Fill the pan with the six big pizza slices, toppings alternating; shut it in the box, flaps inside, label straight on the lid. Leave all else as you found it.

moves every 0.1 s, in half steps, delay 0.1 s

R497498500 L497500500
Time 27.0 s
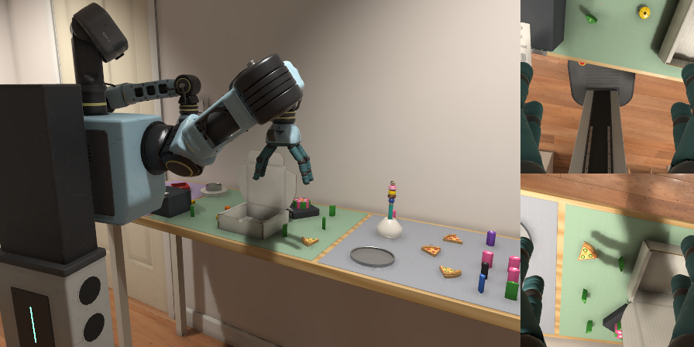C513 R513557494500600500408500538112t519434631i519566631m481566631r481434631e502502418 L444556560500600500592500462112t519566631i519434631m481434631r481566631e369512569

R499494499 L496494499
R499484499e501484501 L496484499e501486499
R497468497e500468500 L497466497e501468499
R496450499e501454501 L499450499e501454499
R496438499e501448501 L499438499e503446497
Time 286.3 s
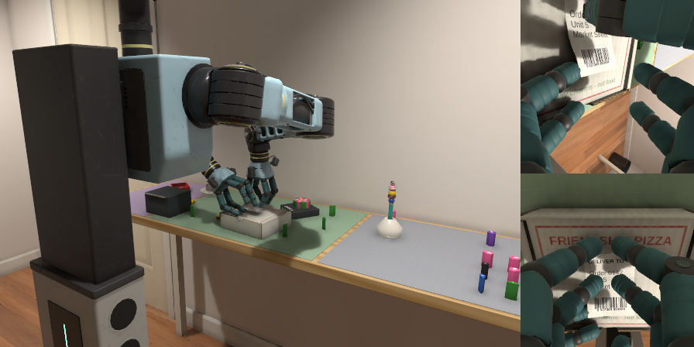C513 R500591551504600505578500437006t518489631i519511631m481511631r481489631e531520481 L486589537568565466556424466040t519528631i519472632m481472631r481528631e383514563

R496512493 Li500500499
R497512494
R499514496 Li500500499
R500514497
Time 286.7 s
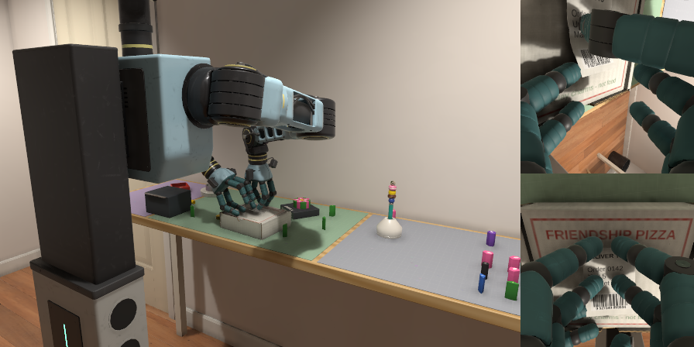C513 R499593550504600505578500437006t518489631i519511631m481511631r481489631e531520481 L486589538568565466556424466040t519528631i519472631m481472631r481528631e383515563

R500514497
R500512497 L500498497
R500514497 Li500501500
hold
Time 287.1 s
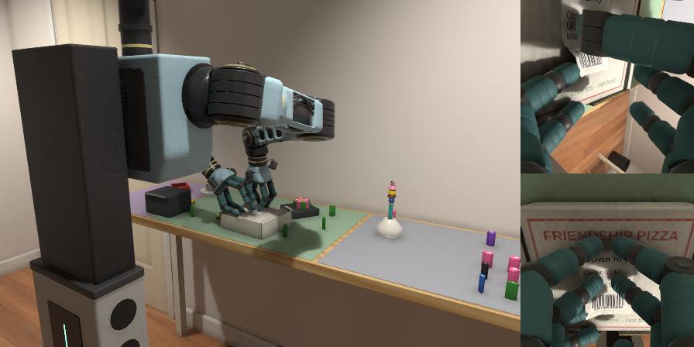C513 R499594550504600505578500437006t518489631i519511631m481511631r481489631e531521481 L486589537568565466556424466041t519528631i519471631m481472631r481528631e383515563

hold
R500514497r500501500
L499498501i500502500
L494498500
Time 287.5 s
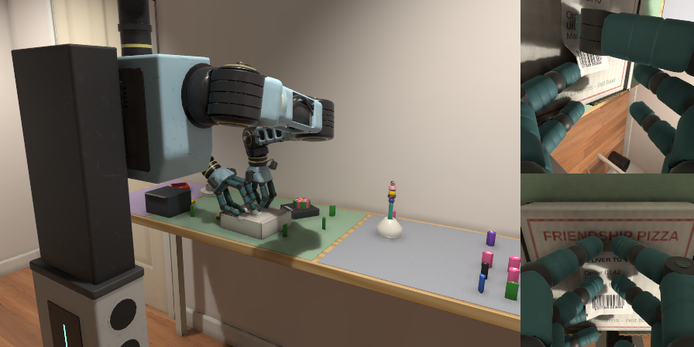C513 R499594550504600505578500437006t518489631i519511631m481511631r481489631e531521481 L486589537568565466556424466040t519528631i519471631m481472631r481528631e383515563

L492498500
L489498497
L489496497
hold
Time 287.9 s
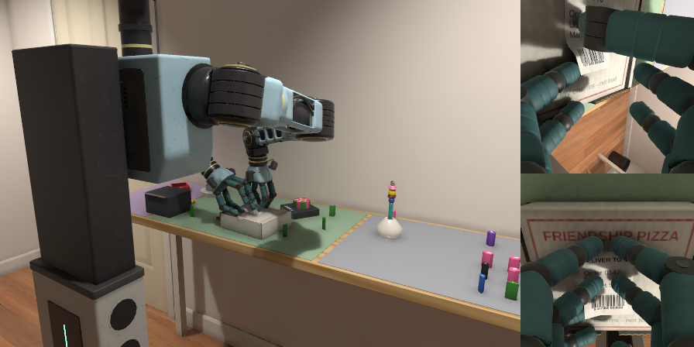C513 R499594550503600505578500437006t518489631i519511631m481511631r481489631e531521481 L485589537568565466556424466041t519528631i519471632m481472631r481528631e382515563

Rr500501501
Rm500500501 Li500500499
Rr500501501 Li500499500
hold
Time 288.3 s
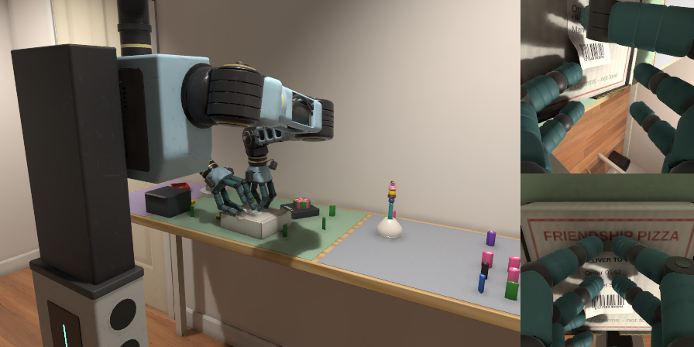C513 R499594550504600505578500437006t518489631i519511631m481512631r481489631e531521481 L484589537568565466556424466039t519528631i519473631m481472631r481528631e381515563

hold
Rm500499501
hold
L501500499
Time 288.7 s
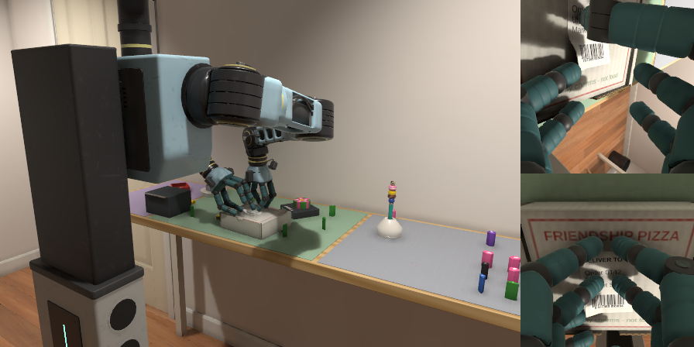C513 R499594550504600505578500437006t518489631i519511631m481512631r481489631e531521481 L484589537568565466556424466040t519528631i519472631m481472631r481528631e381515563

hold
hold
Rm500499501 L496500499
L487498499
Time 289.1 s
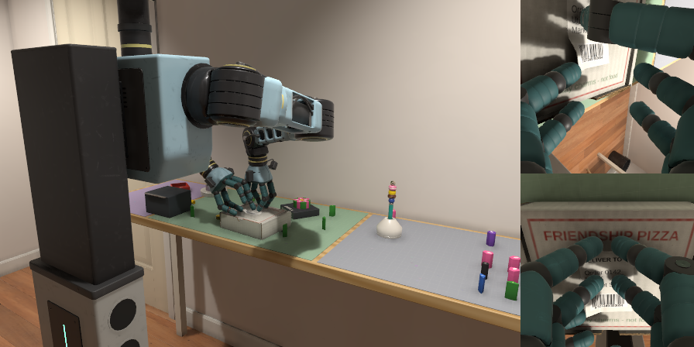C513 R499594550504600505578500437006t518489631i519511631m481511631r481489631e531521481 L484589537568565466556424466040t519528631i519472631m481472631r481528631e381515563

L476496499
L470490502
L463482509
L458472517t500503500i500498500m500498500r500502500
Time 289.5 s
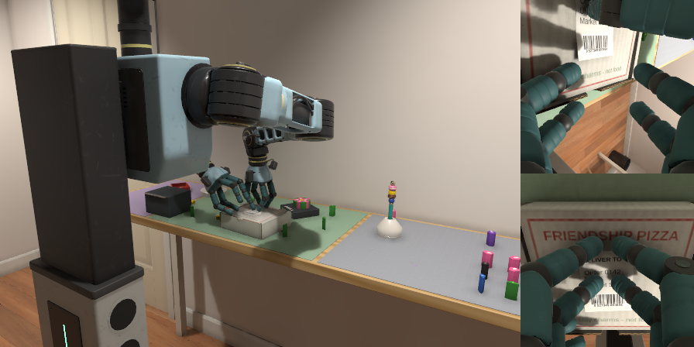C513 R499594550504600505578500437006t518489631i519511631m481511631r481489631e531521481 L480588538568565466556424466040t519528631i519472631m481472631r481528631e378514562

Rr500501500 L448466522
L441464523t500506500i500494500m500494500r500506500
L434466525
L431468525t500505500i500494500m500494500r500506500
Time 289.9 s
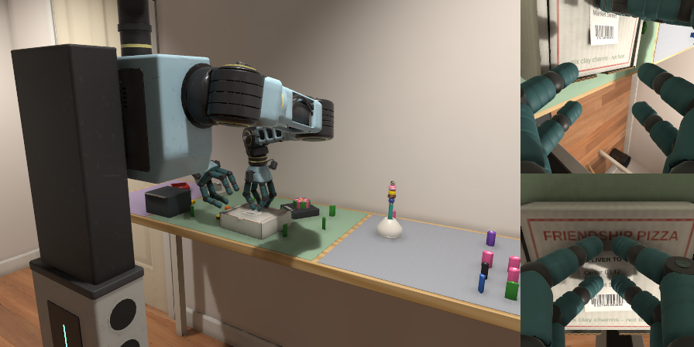C513 R499594550504600505578500437006t518489631i519511631m481511631r481489631e531521481 L472583541568565466556424466048t519532631i519469631m481469631r481531631e368513560

L428468525t500505500i500494500m500494500r500506500
L429470523
Rm500499500 L448478516
Lr500501500
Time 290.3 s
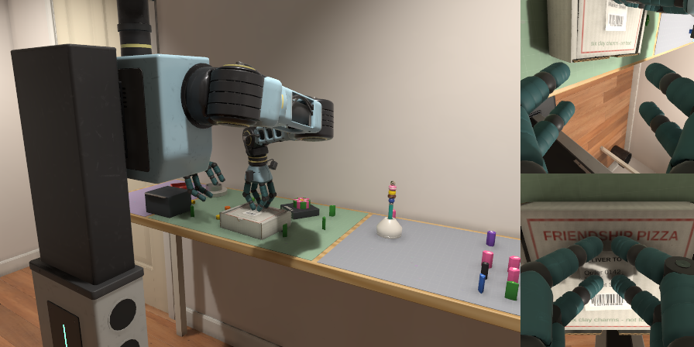C513 R499594550504600505578500437006t518489631i519511631m481511631r481489631e531521481 L460577546568565466556424466059t519538631i519463631m481463631r481537631e355511554

hold
Rr500501500
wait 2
R500506497
R500498497
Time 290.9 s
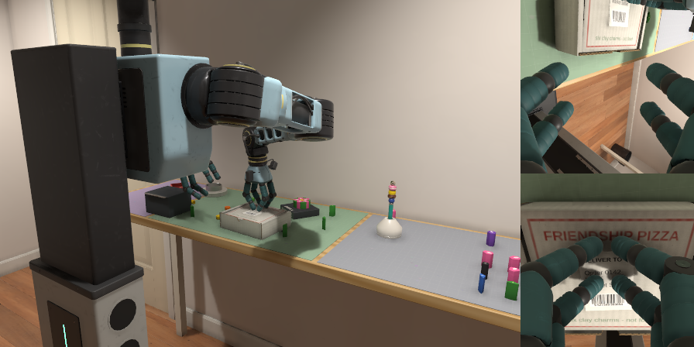C513 R499594550504600505578500437006t518489631i519511631m481511631r481489631e531521481 L457577546568565466556424466060t519538631i519462631m481462631r481538631e351510552

R500490497
R499484496500500500500
R493482493497500503500
R486486489494500506500m500501500r500499500
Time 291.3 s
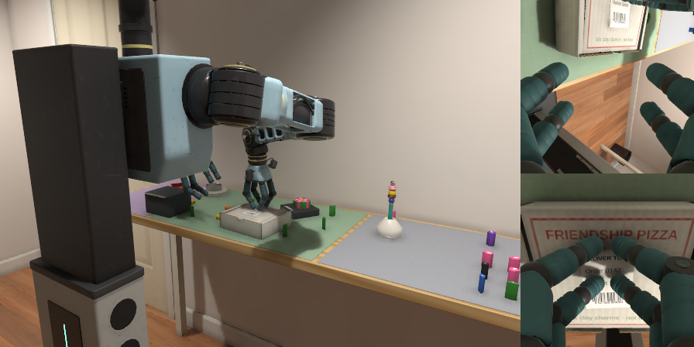C513 R498592550504600505578500437006t518489631i519511631m481510631r481490631e531520481 L458577547568565466556424466060t519538631i519462631m481462631r481538631e351510551

R480494486494500506500
R479502485
R484512487
R491518492
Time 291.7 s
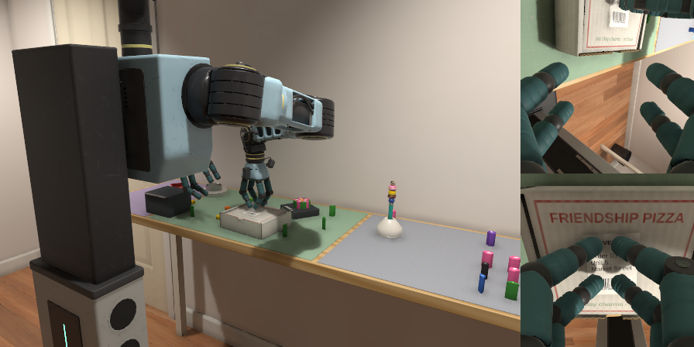C513 R495592548501600502578500437006t518489631i519511631m481511631r481489631e531520481 L458577546568565466556424466060t519538631i519462631m481462631r481538631e351510551

R497518494
R500516497
R500512497
R500508497
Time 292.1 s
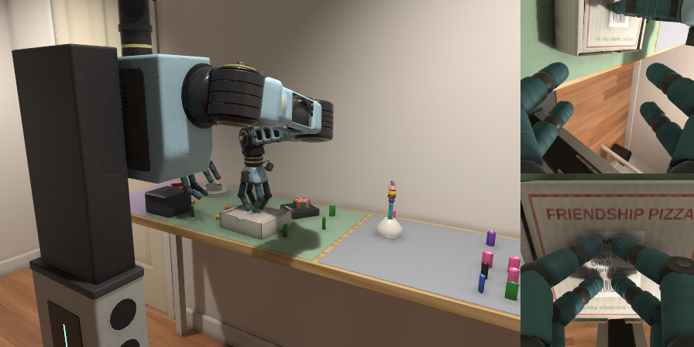C513 R495594548501600502578500437006t518489631i519511631m481511631r481489631e530521481 L458577546568565466556424466060t519538631i519462631m481462631r481538631e351510551

R500498497
R500490497
R496484490
R491480483
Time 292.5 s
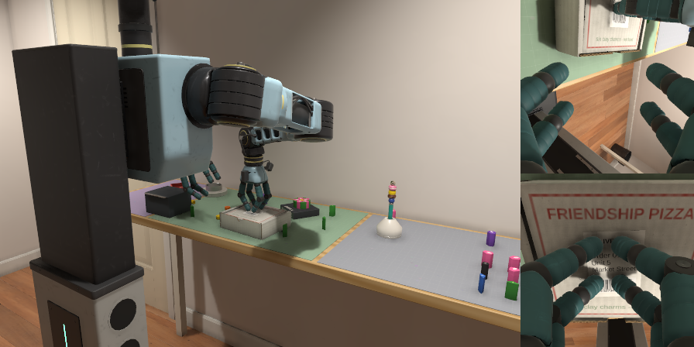C513 R495594548501600502578500437006t518489631i519511631m481511631r481489631e530521481 L458577547568565466556424466060t519538631i519462631m481462631r481538631e351510552

R486488477
R484498479
R490510485
R494516492
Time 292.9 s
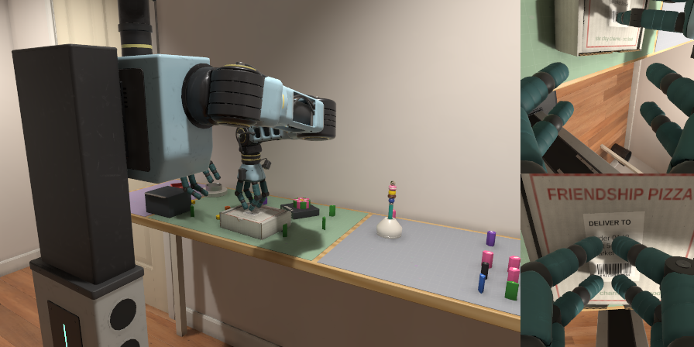C513 R492592545501600502578500437006t518489631i519511631m481511631r481489631e532520480 L458577546568565466556424466060t519538631i519462631m481462631r481538631e351510551

R497518494
R499516496
R501510496
hold
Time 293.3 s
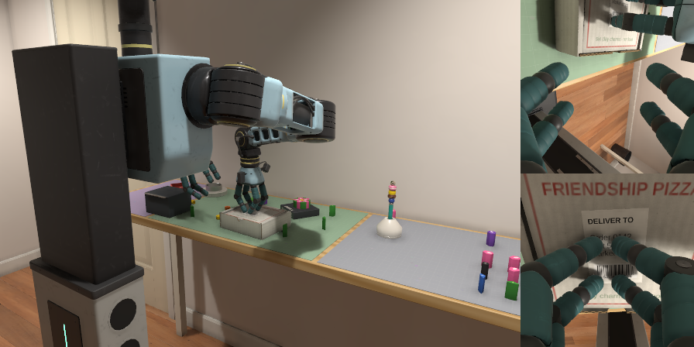C513 R492594544501600502578500437006t518489631i519511631m481511631r481489631e531522480 L458577546568565466556424466060t519538631i519462631m481462631r481538631e351510551

R500498497
R501488496
R506482494
R511480489
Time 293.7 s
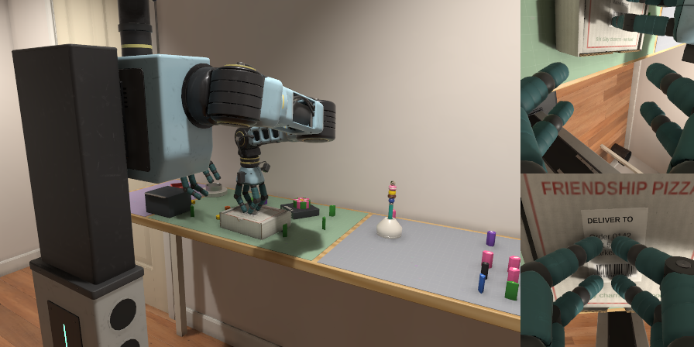C513 R492594544501600502578500437006t519489631i519511631m481511631r481489631e531522480 L458577547568565466556424466060t519538631i519462631m481462631r481538631e351510552

R514488486
R515498484
R511508489
R507516493
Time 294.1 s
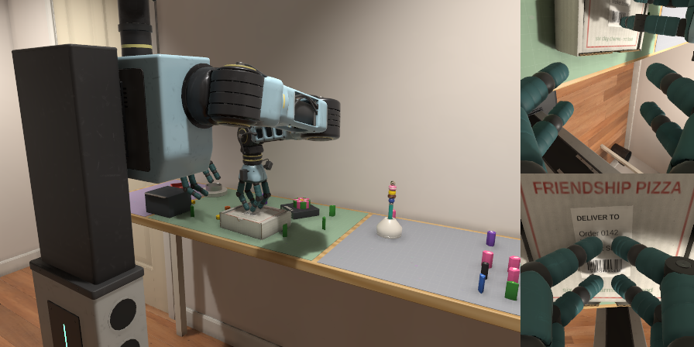C513 R494592542501600502578500437006t519489631i519511631m481511631r481489631e534521478 L458577546568565466556424466060t519538631i519462631m481462631r481538631e351510551

R501518496
R500518497
L500498497
R500506497
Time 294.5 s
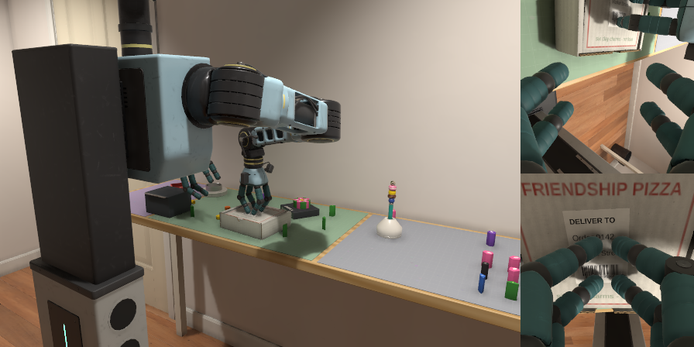C513 R495594542501600502578500437006t519489631i519511631m481511631r481489631e534521478 L458577546568565466556424466060t519538631i519462631m481462631r481538631e351510551

R500498497
R501488499
R504482504
R510480510
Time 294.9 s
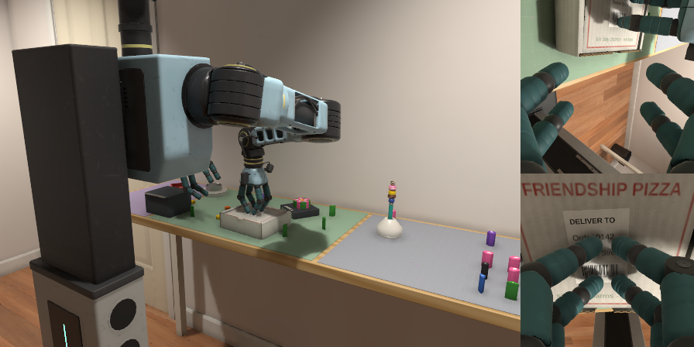C513 R495594542501600502578500437006t519489631i519511631m481511631r481489631e534521478 L458577547568565466556424466060t519538631i519462631m481462631r481538631e351510551

R513488515
R514498517
R510508513
R507514507
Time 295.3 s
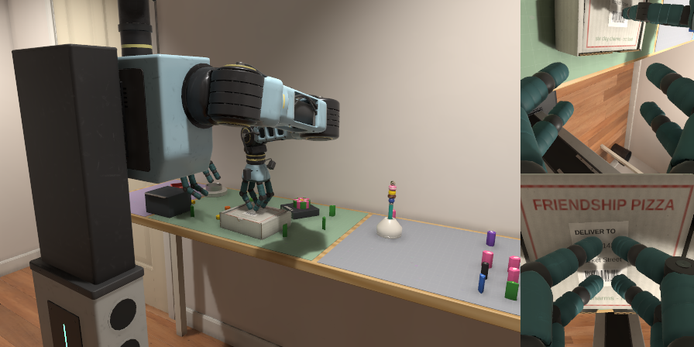C513 R496592545501600502578500437006t519489631i519511631m481511631r481489631e533520479 L457577546568565466556424466060t519538631i519462631m481462631r481538631e351510551

R503518500
R501516499
hold
hold
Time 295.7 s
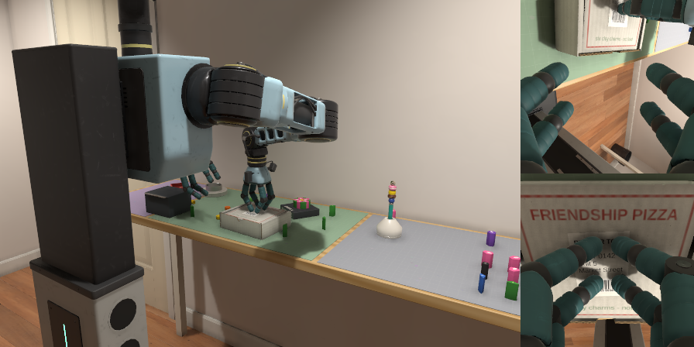C513 R497594546501600502578500437006t519489631i519511631m481511631r481489631e533521479 L457576546568565466556424466060t519538631i519462631m481462631r481538631e351510551

R500498497
R500490497
R500488497
hold
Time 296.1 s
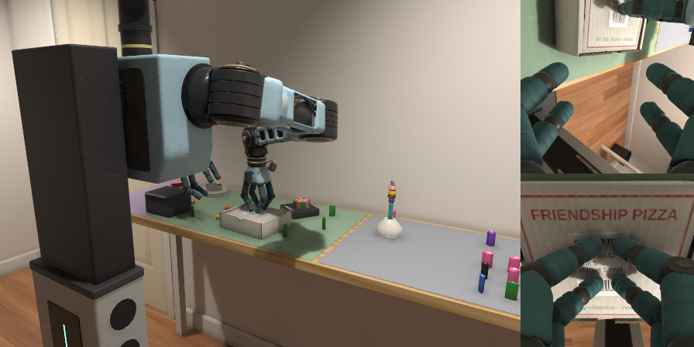C513 R497594546501600502578500437006t519489631i519511631m481511631r481489631e533521479 L458577547568565466556424466060t519538631i519462631m481462631r481538631e351510552

hold
hold
hold
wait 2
R501478496
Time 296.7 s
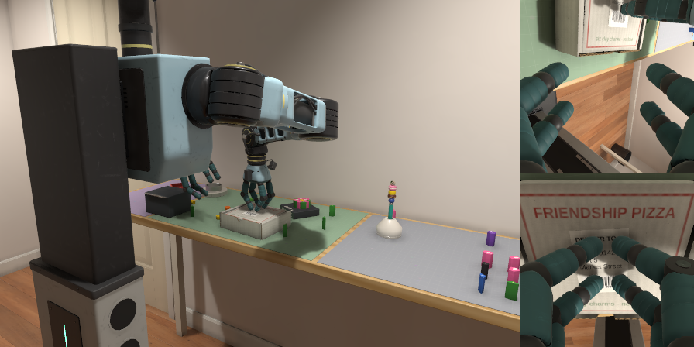C513 R497593546501600502578500437006t519489631i519511631m481511631r481489631e533521479 L458577546568565466556424466060t519538631i519462631m481462631r481538631e351510551

R503458494t500497500i500503500m500503500r500497500
R513444487
R524440479t500495500i500505500m500505500r500495500
R542440466t500493500i500507500m500507500r500493500
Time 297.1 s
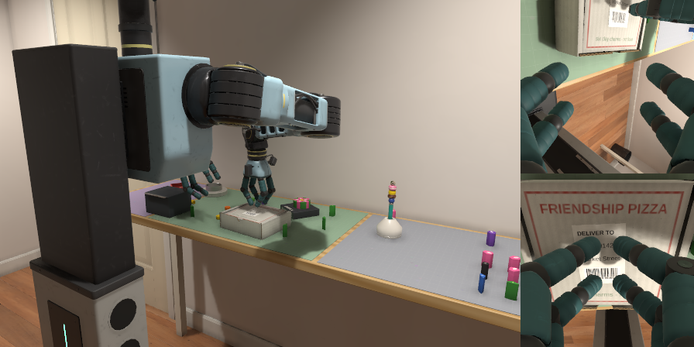C513 R498588545501600502578500437010t519487631i519513631m481513631r481487631e534518478 L457577546568565466556424466060t519538631i519462631m481462631r481538631e351510551

R556440454t500495500i500505500m500505500r500495500
R566440447t500490500i500510500m500510500r500490500
R570438443t500495500i500505500m500505500r500495500
R572438441t500489500i500512500m500512500r500488500
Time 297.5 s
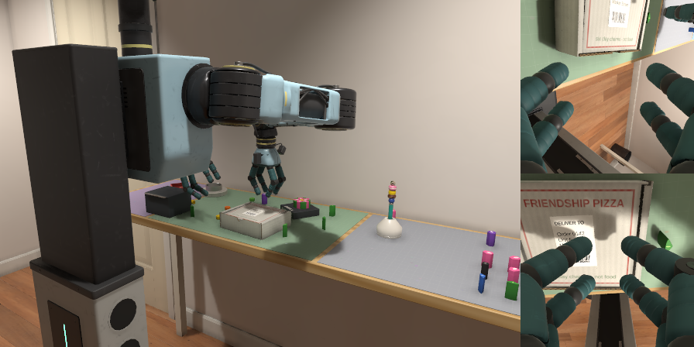C513 R505578539501600503578501437025t519479631i519520631m481520631r481480631e542514471 L458577546568565466556424466060t519538631i519462631m481462631r481538631e351510551

R572438441t500496500i500505500m500505500r500495500
R570438440t500487500i500514500m500513500r500486500
R566442444
R549458459t500492500
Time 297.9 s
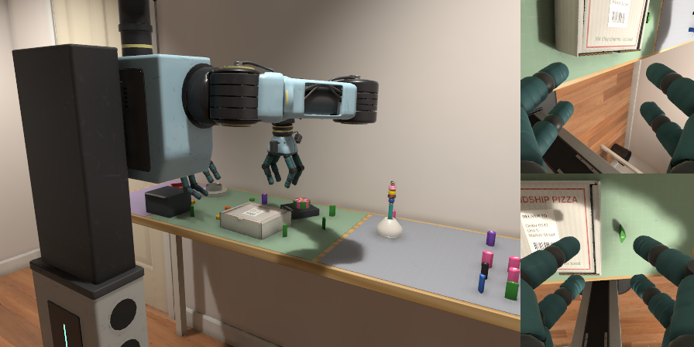C513 R517568530501600503578501437044t519470631i519530632m481529631r481470631e550509459 L458577546568565466556424466060t519538631i519462631m481462631r481538631e351510551

hold
R510490490
hold
Rm500501500
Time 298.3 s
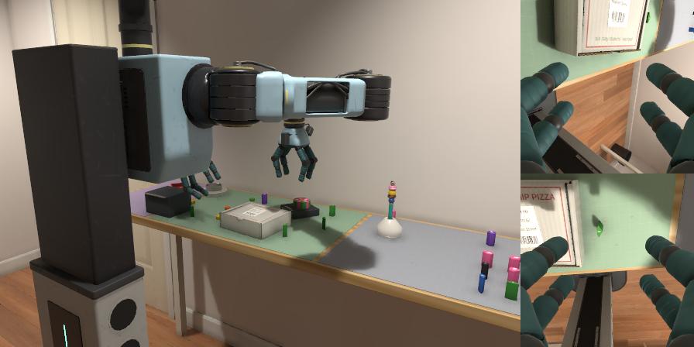C513 R523562525501600502578501437060t519462631i519538632m481537631r481462631e553507453 L458577546568565466556424466060t519538631i519462631m481462631r481538631e351510551

hold
hold
hold
hold
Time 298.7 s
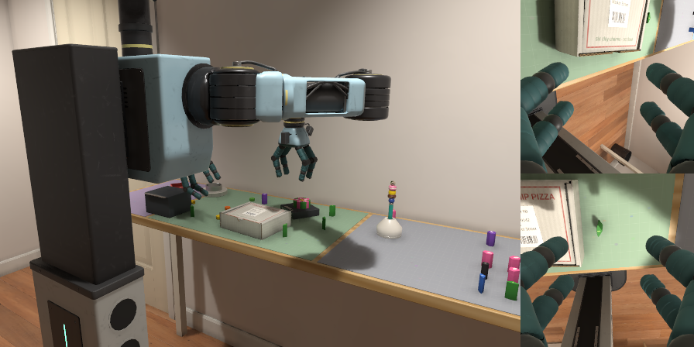C513 R523562525501600502578500437060t519462631i519538632m481538631r481462631e553507453 L458577546568565466556424466060t519538631i519462631m481462631r481538631e351510551

hold
hold
hold
hold
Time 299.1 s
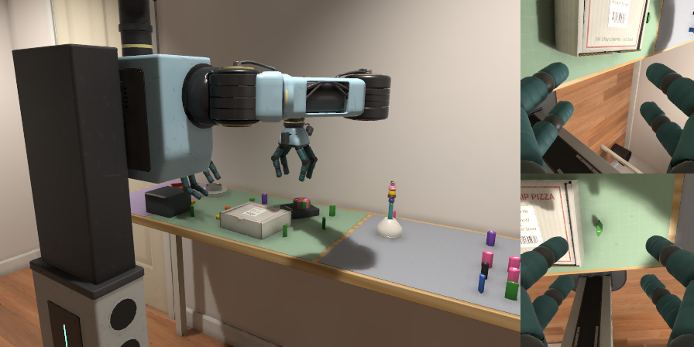C513 R523562525501600502578500437060t519462631i519538632m481538631r481462631e553507453 L458577546568565466556424466060t519538631i519462631m481462631r481538631e351510551

done
